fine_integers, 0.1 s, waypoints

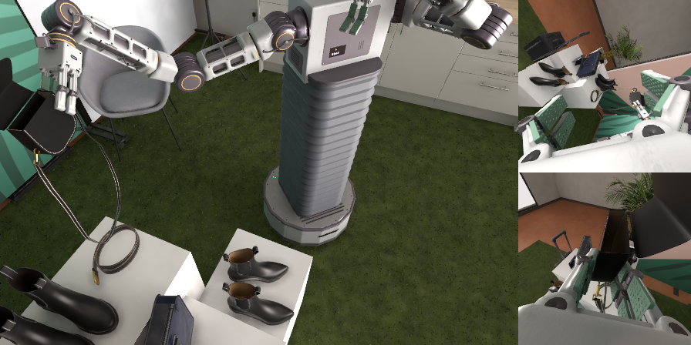R 297 -954 535, 81 -28 -51, -44 -87 -23, 31. L 329 -192 623, 51 -75 -41, 23 -35 91, 112. Camera 1056 -718 1021, -60 22 -77, 36 93 -2
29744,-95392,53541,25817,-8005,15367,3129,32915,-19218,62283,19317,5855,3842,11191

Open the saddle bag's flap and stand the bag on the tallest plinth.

29141,-98362,53514,25460,-8261,15316,2963,32975,-19218,62265,19321,5858,3842,11193
